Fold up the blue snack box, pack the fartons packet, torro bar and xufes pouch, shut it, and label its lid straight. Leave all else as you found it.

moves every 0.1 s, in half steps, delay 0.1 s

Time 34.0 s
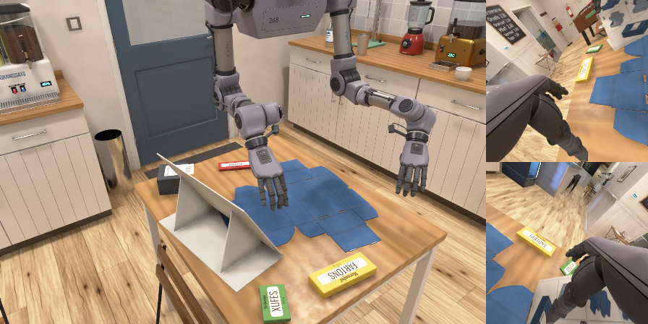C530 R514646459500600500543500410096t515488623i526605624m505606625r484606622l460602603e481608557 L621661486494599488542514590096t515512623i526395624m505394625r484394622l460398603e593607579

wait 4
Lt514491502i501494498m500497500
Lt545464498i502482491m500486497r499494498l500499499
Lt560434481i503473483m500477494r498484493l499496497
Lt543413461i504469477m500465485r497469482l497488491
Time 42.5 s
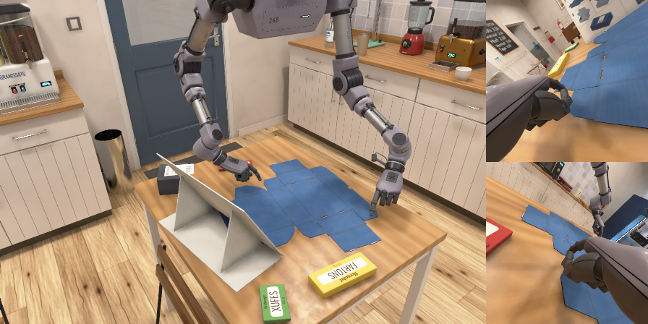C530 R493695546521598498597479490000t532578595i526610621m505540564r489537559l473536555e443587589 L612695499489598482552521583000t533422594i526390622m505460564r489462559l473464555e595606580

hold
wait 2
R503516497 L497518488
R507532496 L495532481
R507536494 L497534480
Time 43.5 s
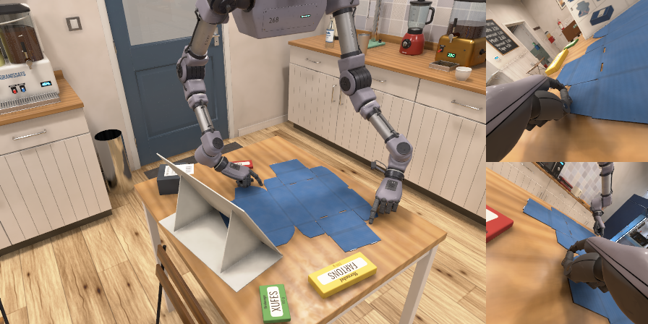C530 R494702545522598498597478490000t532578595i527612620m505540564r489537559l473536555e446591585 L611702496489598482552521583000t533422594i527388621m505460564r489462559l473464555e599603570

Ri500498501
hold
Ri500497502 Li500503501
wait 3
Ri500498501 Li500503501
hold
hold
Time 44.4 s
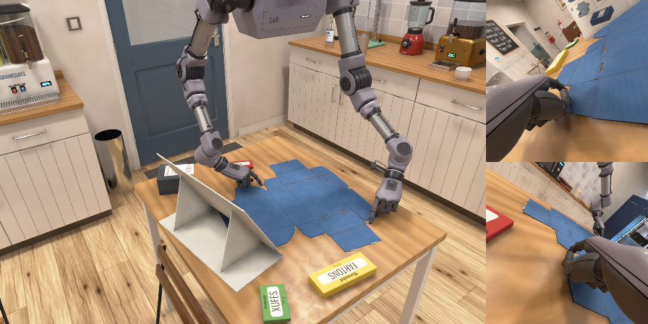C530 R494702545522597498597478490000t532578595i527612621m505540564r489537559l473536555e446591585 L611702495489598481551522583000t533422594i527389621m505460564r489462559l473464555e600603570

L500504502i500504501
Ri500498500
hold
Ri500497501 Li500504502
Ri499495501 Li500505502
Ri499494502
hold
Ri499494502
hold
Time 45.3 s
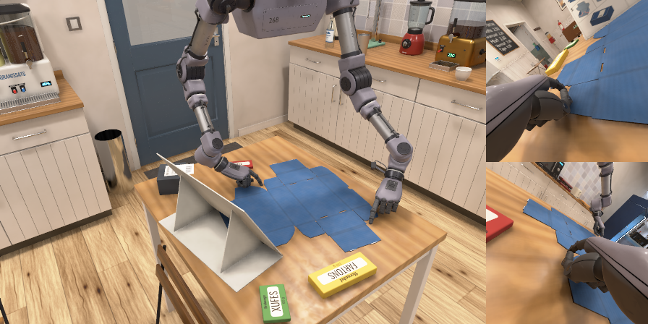C530 R494702545522598498597478490000t532578595i527611621m505540564r489537559l473536555e446591585 L611702495488598481552522583000t533422594i526390621m505460564r489462559l473464555e600603570

hold
R512502481i499494502 L490502509
R525500465i499493503 L480500513
R526500471 L487502515
R519502493 L503502512
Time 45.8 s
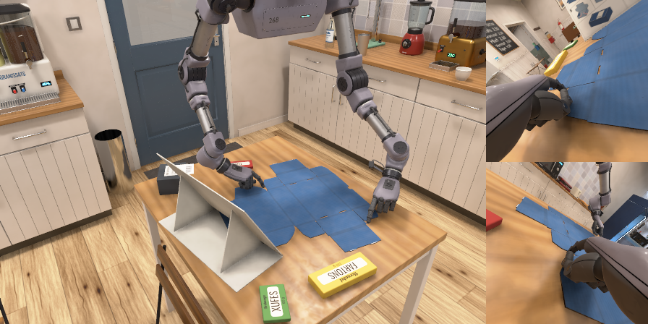C530 R497701541522598498597478490000t532578595i526608622m505540564r489537559l473536555e448593584 L609701497489598482551521583000t533422594i526391621m505460564r489462559l473464555e598604573

R516504507i500498501 L513504513i500503502
R519506510 L516504515
L515502511
Ri500501500
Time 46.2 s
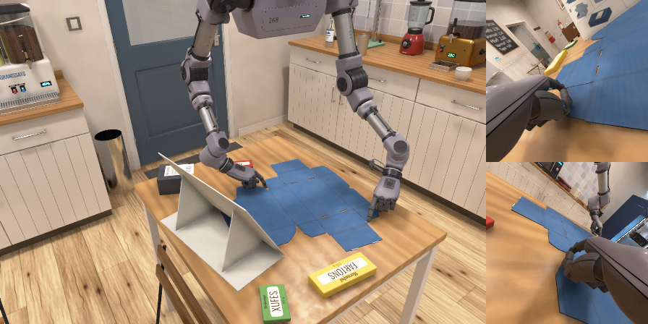C530 R500701541522597498597477490000t532578595i526605623m505540564r489537559l473536555e450593585 L611702498489598482551521583000t533422594i527388621m505460564r489462559l473464555e598605574

Ri500502500
Ri500502499 L501502504
R503506503i500502499
hold
Ri500503499 Li500505501
Ri500503499
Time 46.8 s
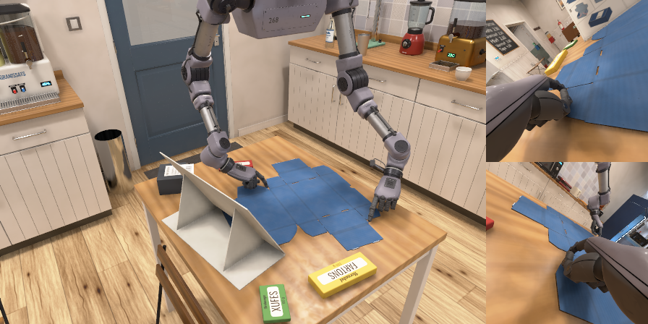C530 R500701541522598498597478490000t532578595i526607622m505540564r489537559l473536555e451593585 L611701499489598482551521583000t533422594i527389622m505460564r489462559l473464555e598605575

Ri500503499
Ri500503499
Ri500503499
hold
Ri500503499
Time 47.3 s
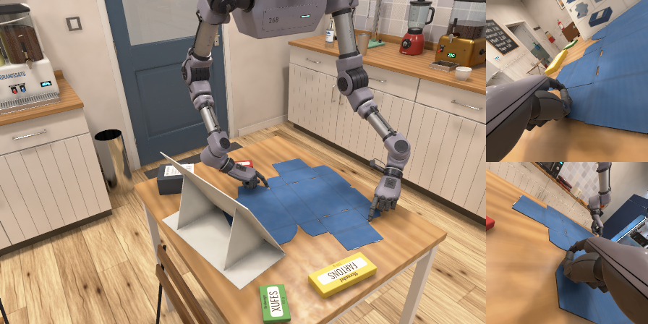C530 R500701542522598498597478490000t532578595i526610621m505540564r489537559l473536555e451593586 L611701499489598482551521583000t533422594i526390621m505460564r489462559l473464555e598605575

hold
hold
hold
hold
Ri500502500
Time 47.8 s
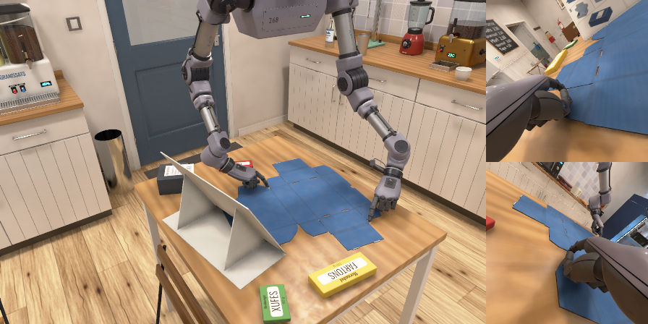C530 R500702542522598498597478490000t532578595i527610621m505540564r489537559l473536555e451593586 L611701499489598482551521583000t533422594i526390621m505460564r489462559l473464555e598605575

hold
hold
hold
Ri500503499
Ri500502499
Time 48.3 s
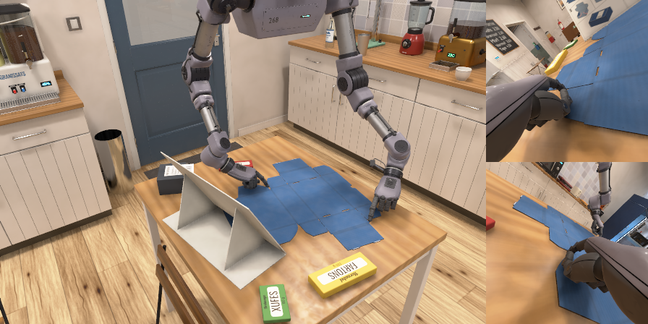C530 R500701542522598498597478490000t532578595i527611621m505540564r489537559l473536555e451593586 L611701499489598482551521583000t533422594i526390621m505460564r489462559l473464555e598605575

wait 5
Ri500501500
hold
hold
Ri500500499
hold
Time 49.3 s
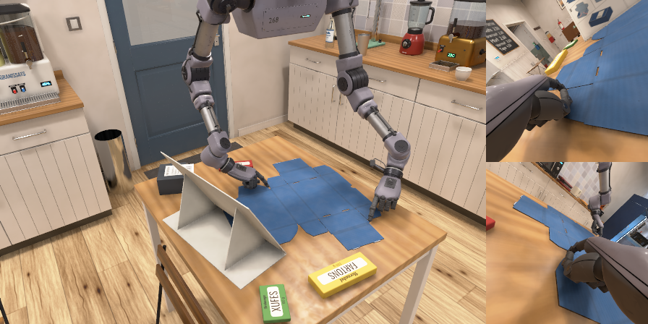C530 R500701542522598498597478490000t532578595i527611621m505540564r489537559l473536555e451593586 L611701499489598482551521583000t533422594i526390621m505460564r489462559l473464555e598605575

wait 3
Ri500499501
hold
Li500503502
hold
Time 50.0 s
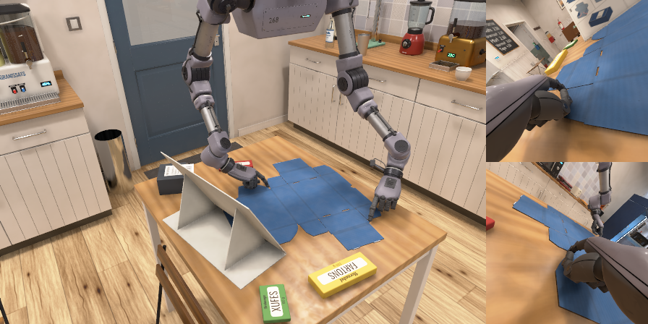C530 R500702542522598498597478490000t532578595i527611621m505540564r489537559l473536555e451593586 L611701499489598482551521583000t533422594i526390621m505460564r489462559l473464555e598605575

hold
hold
Li500504501
hold
hold
Li500503501
hold
hold
Ri500499501
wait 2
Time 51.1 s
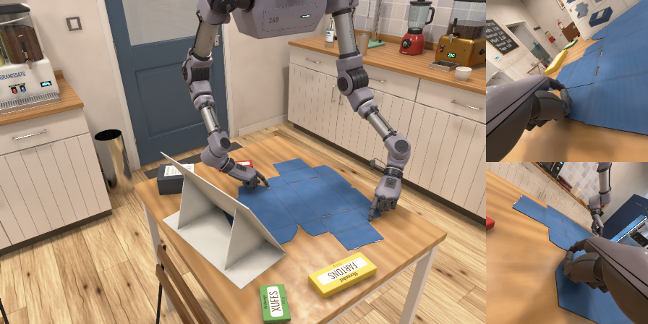C530 R500701542522598498597478490000t532578595i526610621m505540564r489537559l473536555e451593586 L611701499489598482551521583000t533422594i526390621m505460564r489462559l473464555e598605575

hold
Ri500500499
Ri500499500
hold
hold
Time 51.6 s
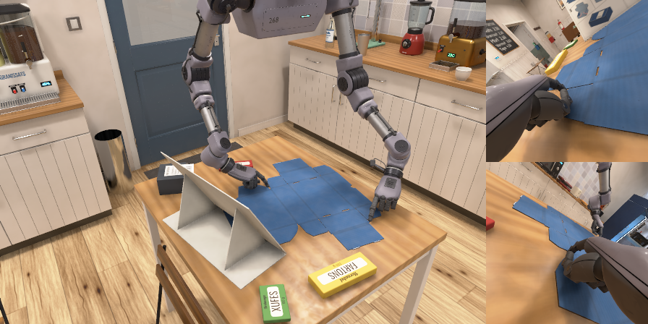C530 R501702542522598498597478490000t532578595i526610621m505540564r489537559l473536555e451593586 L611701499489598482551521583000t533422594i526390621m505460564r489462559l473464555e598605575

hold
Li500504501
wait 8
Ri500498501
hold
hold
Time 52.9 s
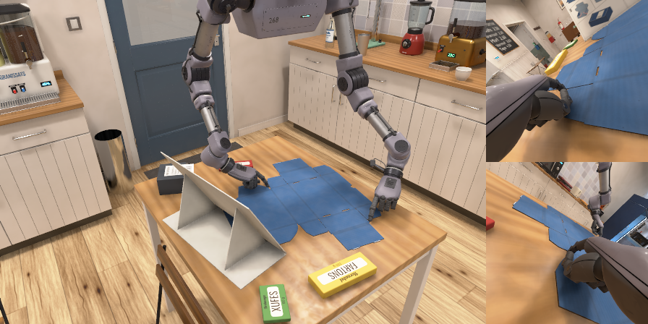C530 R501701542522598498597478490000t532578595i526610621m505540564r489537559l473536555e451593586 L611701499489598482551521583000t533422594i526390621m505460564r489462559l473464555e598605575

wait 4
Ri500498500 Li500503501
hold
hold
hold
Ri500497501
hold
hold
Ri500496502
hold
Li500504502
Ri500498501
hold
hold
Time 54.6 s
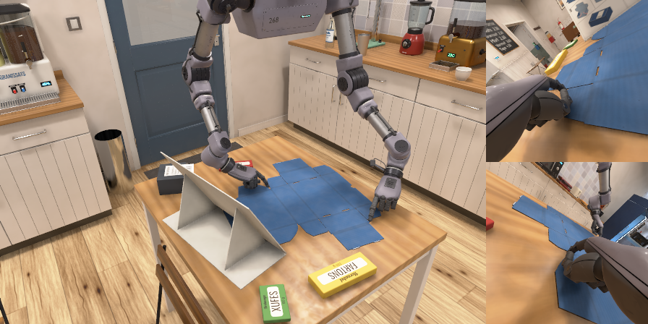C530 R501701542522598498597478490000t532578595i526610621m505540564r489537559l473536555e451593586 L611701499489598482551521583000t533422594i526390622m505460564r489462559l473464555e598605575

hold
hold
Li500503501
hold
Ri500498501
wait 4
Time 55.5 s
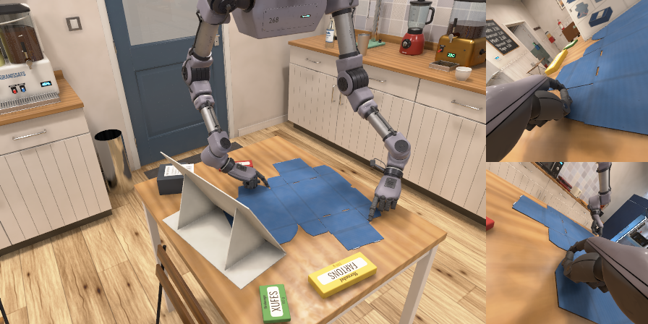C530 R501701542522598498597478490000t532578595i526610622m505540564r489537559l473536555e451593586 L611701499489598482551521583000t533422594i526390621m505460564r489462559l473464555e598605575

Ri500499501
hold
hold
Ri500498500 Li500503500
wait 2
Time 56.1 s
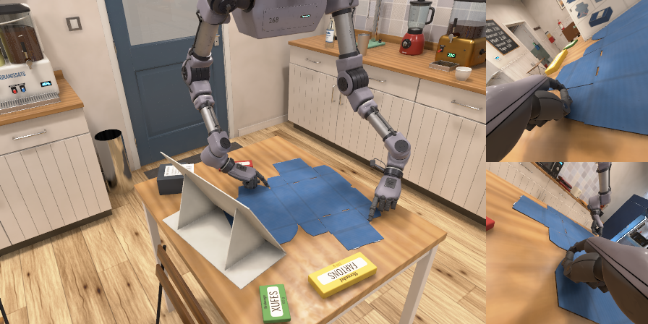C530 R501701542522598498597478490000t532578595i526610622m505540564r489537559l473536555e451593586 L611701499489598482551521583000t533422594i526390621m505460564r489462559l473464555e598605575

Ri500499500 Li500505501
hold
hold
hold
Ri500498501 Li500504502
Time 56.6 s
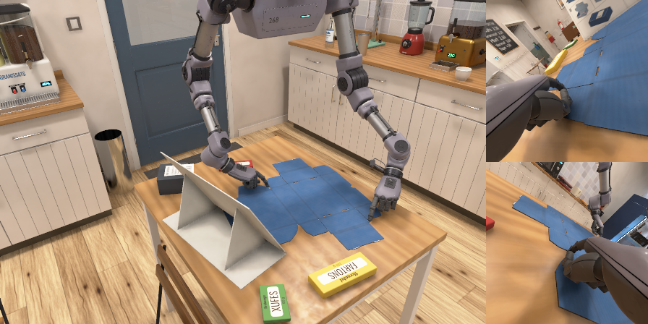C530 R501702542522598498597478490000t532578595i526610621m505540564r489537559l473536555e451593586 L611701499489598482551521583000t533422594i526391620m505460564r489462559l473464555e598605575

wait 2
Li500505502
Li500504502
hold
Li500503502
hold
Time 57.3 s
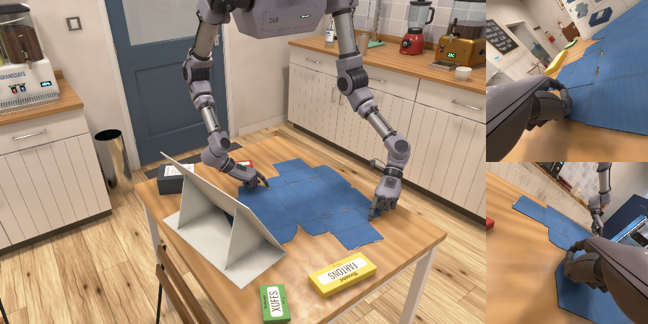C530 R501701542522598498597478490000t532578595i526610621m505540564r489537559l473536555e451593586 L611701499489598482551521583000t533422594i526390622m505460564r489462559l473464555e598605575

hold
Li500502501
Li500503501
Ri500499501
hold
Li500501500
hold
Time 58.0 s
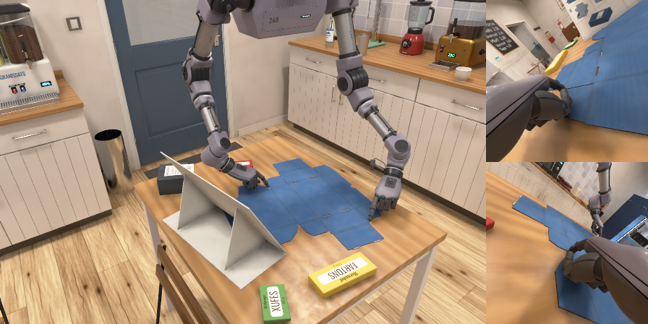C530 R501701542522598498597478490000t532578595i526610621m505540564r489537559l473536555e451593586 L611701499489598482551521583000t533422594i526390622m505460564r489462559l473464555e598605575

hold
Li500502501
Li500503501
hold
hold
Ri500499500
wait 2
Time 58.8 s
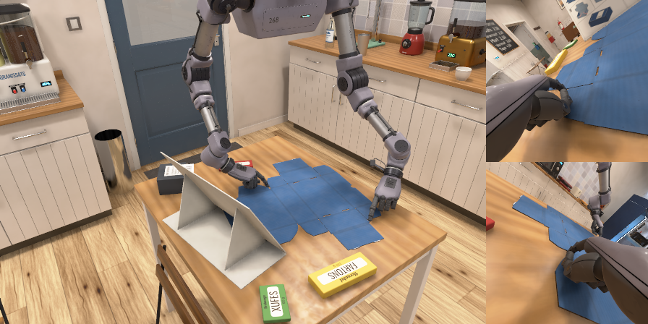C530 R501701542522598498597478490000t532578595i526610622m505540564r489537559l473536555e451593586 L611701499489598482551521583000t533422594i526390621m505460564r489462559l473464555e598605575

hold
hold
hold
hold
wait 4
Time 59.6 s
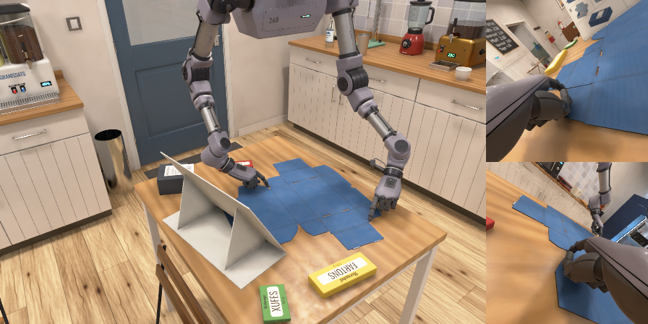C530 R501702542522598498597478490000t532578595i526610621m505540564r489537559l473536555e451593586 L611701499489598482551521583000t533422594i526390621m505460564r489462559l473464555e598605575

hold
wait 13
Ri500498501
Li500503501
R500484500 L498484500
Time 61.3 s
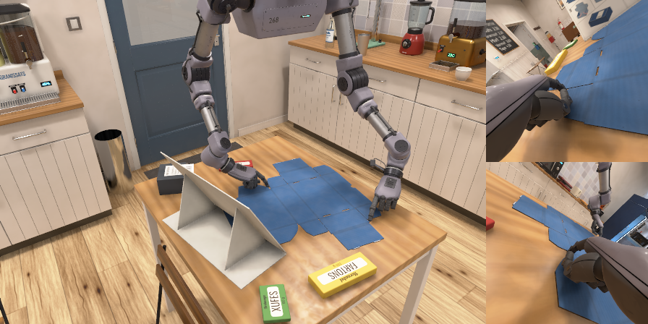C530 R501701542522598498597478490000t532578595i526610621m505540564r489537559l473536555e451593586 L611701499489598482551521583000t533422594i526390621m505460564r489462559l473464555e598605575

R500444500 L498444500
R499408502 L498408500i500501500
R499394502i500501499 L500394500i500498499
R500412500 L502412500
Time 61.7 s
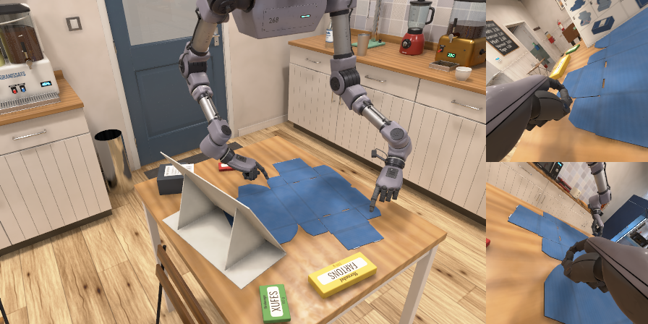C530 R500689542521598498597479490000t532578595i526608622m505540564r489537559l473536555e448588592 L611689499489598483552521583000t533422594i526393622m505460564r489462559l473464555e594607583

R501452498i500502499 L502450500
Ri500501500 Li500499500
hold
R500500500
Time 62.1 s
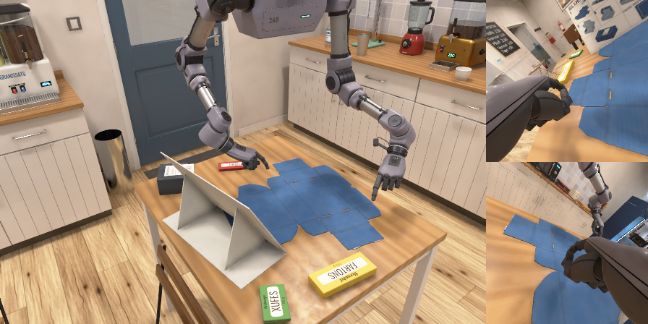C530 R501680542521598498597479490000t532578595i526610621m505540564r489537559l473536555e444582597 L611680499489598483552520583000t533422594i526390621m505460564r489462559l473464555e591608589

hold
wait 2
B500499495
B499499483
B499498469
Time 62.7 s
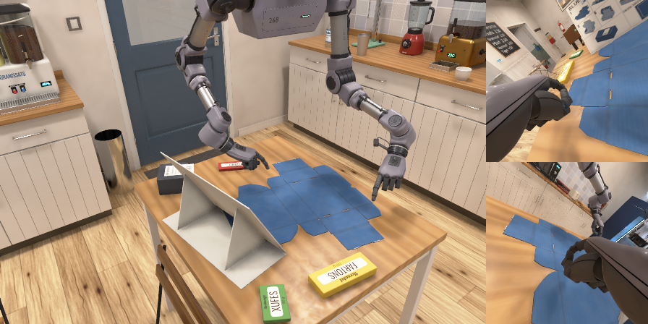C530 R500680542521598498597479489000t532578595i526610621m505540564r489537559l473536555e444582597 L611680499489598482552521583000t533422594i526390621m505460564r489462559l473464555e591608589

B500498455
B500497443
B499496434
B499496426
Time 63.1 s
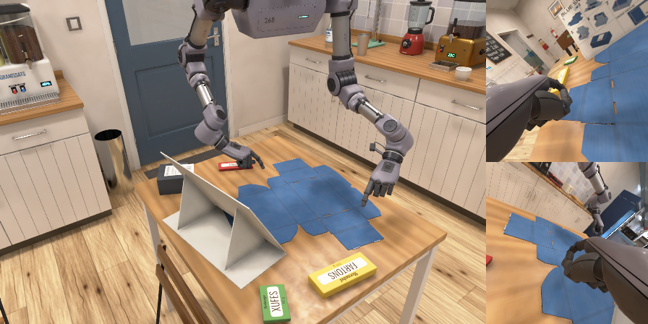C530 R495680545520598495595479478000t532578595i526610621m505540564r489537559l473536555e446582606 L600680489487598484561521576000t533422594i526390621m505460564r489462559l473464555e591608581

B499496424
B499496421
B499496425
B500496429
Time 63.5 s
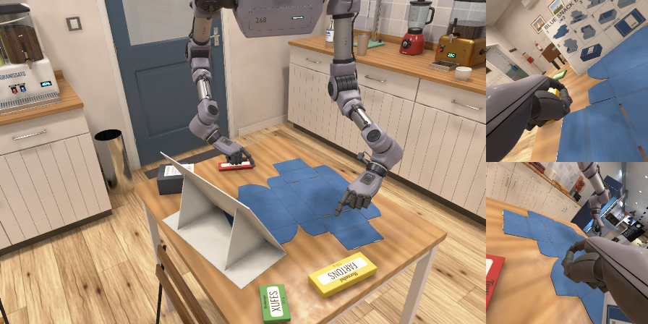C530 R487680553519598491588479458000t532578595i526610621m505540564r489537559l473536555e452582623 L577680476484598487576520561000t533422594i526390621m505460564r489462559l473464555e587608567

B500496437
B499497447
L500500500 B499498458
B500499472
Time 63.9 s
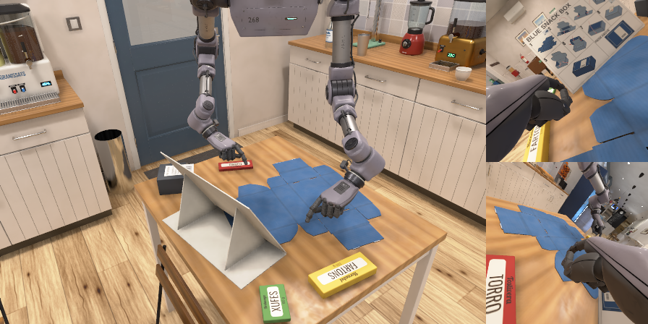C530 R480680560517598487579479442000t532578595i526610621m505540564r489537559l473536555e459582636 L555680468482598490586521546000t533422594i526390621m505460564r489462559l473464555e582608556

B500499486
hold
hold
hold
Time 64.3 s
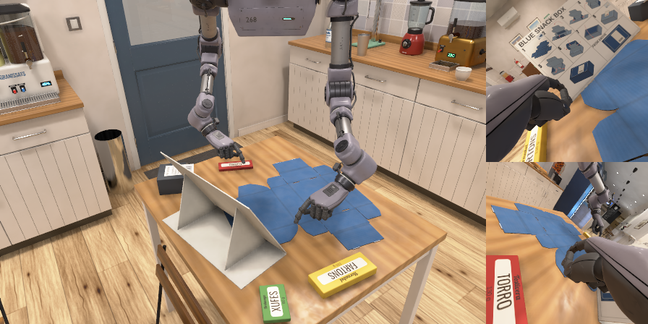C530 R479680563516598487576479438000t532578595i526610621m505540564r489537559l473536555e462582640 L548680467481598491589521541000t533422594i526390621m505460564r489462559l473464555e581608553

hold
hold
hold
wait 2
R493506489506514499500 L490512544495506505500
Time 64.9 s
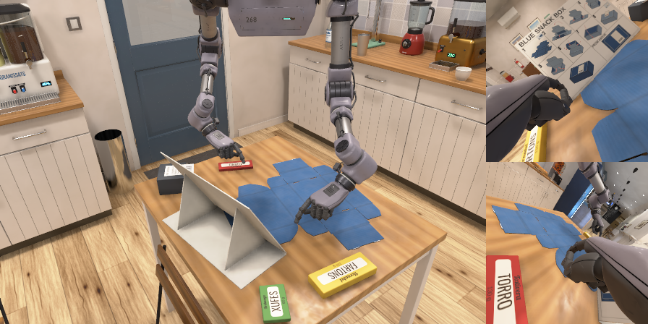C530 R479680563516598487576479438000t532578595i526610621m505540564r489537559l473536555e462582640 L549680467481598491589521541000t533422594i526390621m505460564r489462559l473464555e581608553

R488510476509526496500 L477522586492514508500
R485514473513534495500 L471530614490518511500
R483514471513534495500 L470528608488516511500
R484514467513534495500 L473528605489516513500
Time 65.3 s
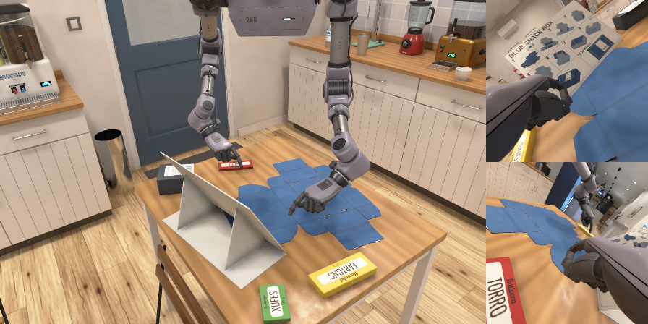C530 R477682560517598490565481427000t532578595i526610621m505540564r489537559l473536555e463584638 L545683481476596488590526533000t533422594i526390621m505460564r489462559l473464555e581609564

R485512471511534495500 L474528607489518513500
R485512471512534497500 L474528607489518513500
R485514471514532497500 L472530607488516511500
R485514471514532497500 L471530605490516511500
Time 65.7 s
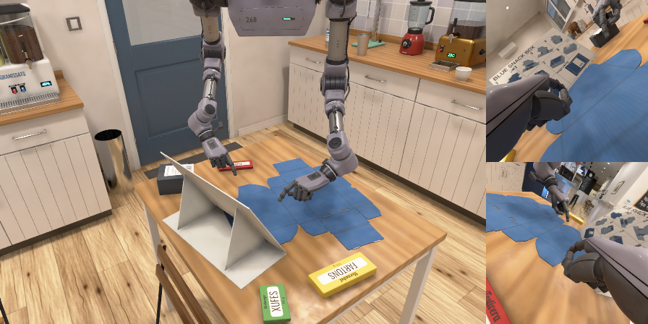C530 R474684553519598495544487411000t532578595i526610621m505540564r489537559l473536555e466587635 L539689503466593483591536519000t533422594i526390621m505460564r489462559l473464555e581607578

R484512469511534495500 L473528605491518512500
R485514471511534495500 L474528607489518513500
R485514471512534497500 L474528607489518513500
R483514471514534497500 L472528607490518511500
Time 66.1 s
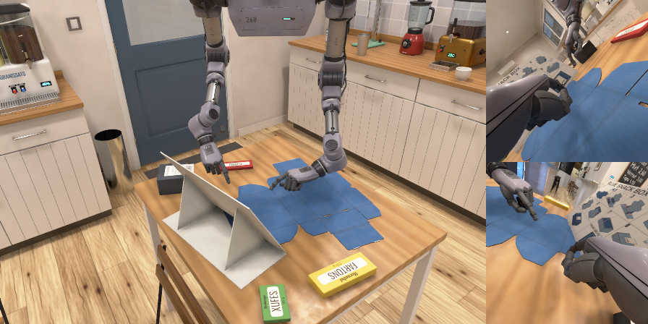C530 R471687547522598499522494403000t532578595i526610621m505540564r489537559l473536555e470591631 L533695524457588480589545506000t533422594i526390621m505460564r489462559l473464555e581605588

R482512469513534495500 L474526599490516511500
R483514471513532495500 L484518563
R485512473512530497500 L493508524499504502500
R493508481508520498500 L500500500
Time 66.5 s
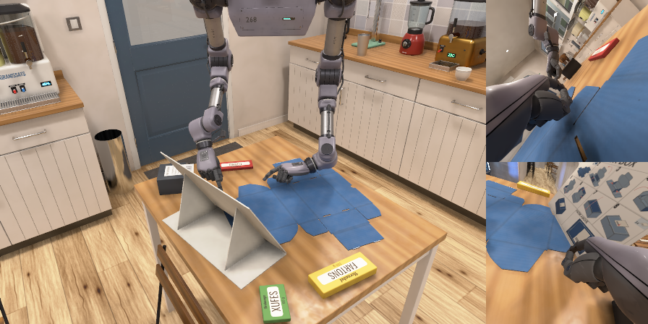C530 R467690542526597502498503400000t532578595i526610621m505540564r489537559l473536555e473594626 L527700544449584479586551494000t533422594i526390621m505460564r489462559l473464555e579604592

hold
hold
hold
R500500500
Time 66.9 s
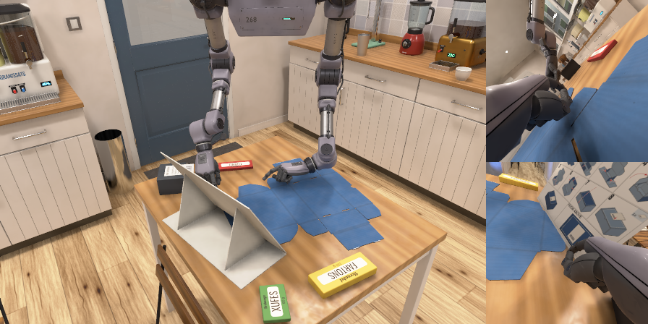C530 R466691539527596504490507401000t532578595i526610621m505540564r489537559l473536555e475595623 L527700544449584480586551493000t533422594i526390621m505460564r489462559l473464555e579604592

hold
hold
hold
hold
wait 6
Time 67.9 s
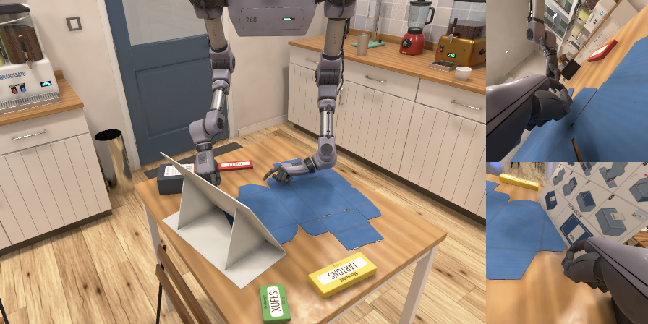C530 R466691539527596503490506401000t532578595i526610621m505540564r489537559l473536555e475595623 L527700544449584480586550493000t533422594i526390621m505460564r489462559l473464555e579604592

hold
hold
hold
hold
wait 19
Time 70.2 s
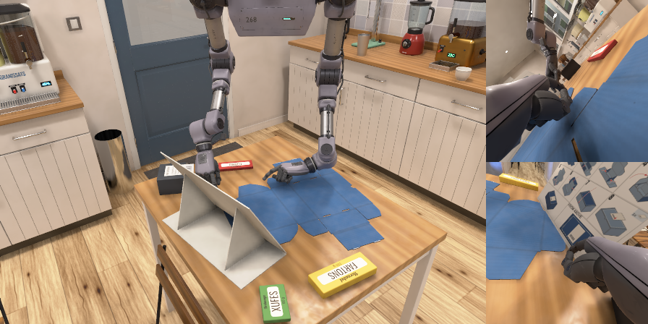C530 R466691539527596503490506401000t532578595i526610621m505540564r489537559l473536555e475595623 L527700544449584480586550493000t533422594i526390621m505460564r489462559l473464555e579604592

hold
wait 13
R493514496 L505514488
R487526489 L511528477
R486522485 L509532477
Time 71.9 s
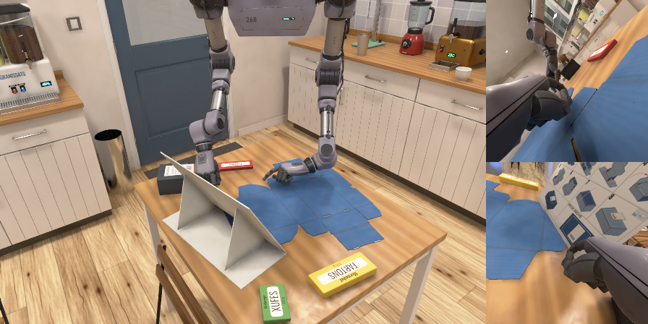C530 R466692539527596504490507401000t532578595i526610621m505540564r489537559l473536555e474596623 L528701543449584480586551493000t533422594i526390621m505460564r489462559l473464555e579604590

R489510488 L506528490
R490506494 L508520500
R490504492 L512514499t500505507
L512512499
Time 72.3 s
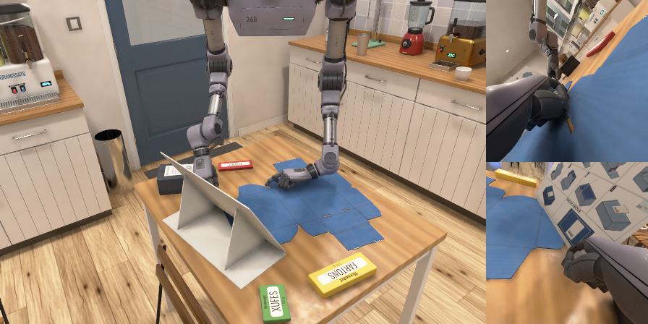C530 R464695537527596503490506401000t532578595i526610621m505540564r489537559l473536555e472598620 L529705540449584480586551494000t532415586i526390621m505460564r489462559l473464555e580606584

R500500500 Lt501508509
Lt501510511
Lt501512513
Lt501513514
Lt501514515
